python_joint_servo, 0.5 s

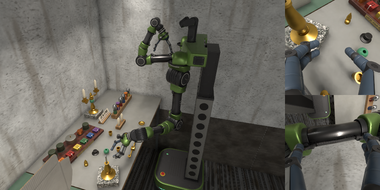R joints -3 75 131 -2 114 1, 269 -208 1389, 0 0 -100, 100 0 0, 126, tips 0 -75 146, 12 74 147, -12 74 147. L joints 59 -7 117 52 -80 60, 424 561 902, 55 50 -66, 67 -74 0, 55, tips 0 36 145, 12 -36 146, -12 -36 146. Torso joints 604. Base. Camera -22 1383 1854, 25 -83 -49, -96 -28 -1
right.servo_j([-0.048, 1.315, 2.278, -0.033, 1.992, 0.024])
right.gripper.move(0.126)
right.move_thumb(0.000, -0.075, 0.146)
right.move_index(0.012, 0.074, 0.147)
right.move_middle(-0.012, 0.074, 0.147)
left.servo_j([1.023, -0.117, 2.037, 0.911, -1.401, 1.043])
left.gripper.move(0.055)
left.move_thumb(0.000, 0.036, 0.145)
left.move_index(0.012, -0.036, 0.146)
left.move_middle(-0.012, -0.036, 0.146)
torso.move(0.604)
base.move(0.000, 0.000, 0.000)

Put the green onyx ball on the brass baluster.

right.servo_j([-0.048, 1.316, 2.279, -0.033, 1.991, 0.023])
left.servo_j([0.807, -0.122, 1.982, 0.907, -1.412, 1.029])
left.gripper.move(0.056)
left.move_middle(-0.012, -0.036, 0.147)
